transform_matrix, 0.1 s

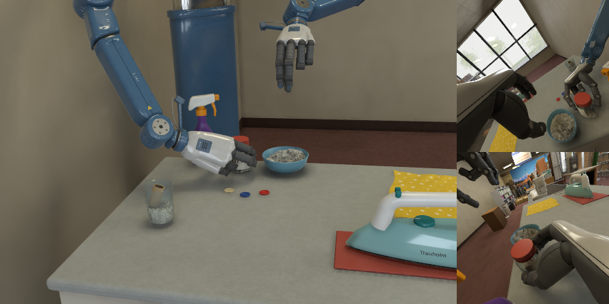R 541 -262 928, -33 75 -58, 92 40 0, 63, tips 20 24 177, 34 107 178, 9 108 178, -14 61 79, -31 60 72. L 577 -105 1134, 26 -23 -94, -69 63 -35, 80, tips 21 -15 177, 34 -117 178, 9 -117 178, -14 -57 94, -30 -56 85. Camera 1717 -978 1468, -81 47 -36, 52 85 -5
right matrix: -0.232 0.915 -0.329 0.541 0.530 0.403 0.747 -0.262 0.816 -0.001 -0.578 0.928; gripper: 0.063; thumb: 0.020 0.024 0.177; index: 0.034 0.107 0.178; middle: 0.009 0.108 0.178; ring: -0.014 0.061 0.079; little: -0.031 0.060 0.072
left matrix: -0.671 -0.695 0.259 0.577 -0.741 0.629 -0.233 -0.105 -0.002 -0.348 -0.937 1.134; gripper: 0.080; thumb: 0.021 -0.015 0.177; index: 0.034 -0.117 0.178; middle: 0.009 -0.117 0.178; ring: -0.014 -0.057 0.094; little: -0.030 -0.056 0.085

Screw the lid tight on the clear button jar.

right matrix: -0.271 0.882 -0.386 0.535 0.508 0.472 0.721 -0.258 0.818 -0.001 -0.576 0.927; gripper: 0.048; thumb: 0.022 0.044 0.173; index: 0.034 0.098 0.176; middle: 0.009 0.098 0.175
left matrix: -0.676 -0.691 0.255 0.578 -0.737 0.636 -0.228 -0.106 -0.004 -0.343 -0.939 1.133; ring: -0.014 -0.057 0.093; little: -0.030 -0.056 0.084
